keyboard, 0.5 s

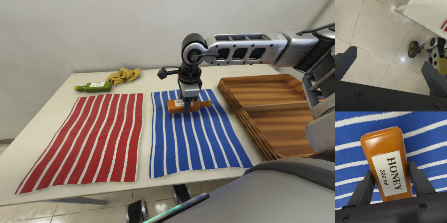R 66 320 321, 0 100 5, -11 -5 99, 55. L -554 182 -74, 0 100 0, 94 0 34, 110. Base. Head -20 49. Camera 384, 0 75 66, 100 0 0

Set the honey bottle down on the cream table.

R> f28 s7 k1 x10
